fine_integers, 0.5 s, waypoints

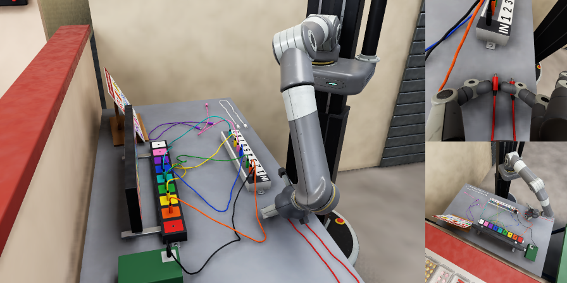R 515 74 810, -50 -49 -72, -78 61 13, 16, tips 0 -21 158, 30 125 157, 0 19 160, -30 125 157. Base. Camera 1370 367 1535, -74 -47 -48, -53 85 -1
51526,7432,80979,11103,-21136,2787,1623,0,-2072,15759,3034,12483,15691,0,1881,16013,-3034,12468,15691,0,0,0

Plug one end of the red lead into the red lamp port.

51509,7446,80913,11116,-21119,2767,0,0,-1421,15755,3034,12430,15668,0,900,16015,-3034,12444,15720,-5,-7,1
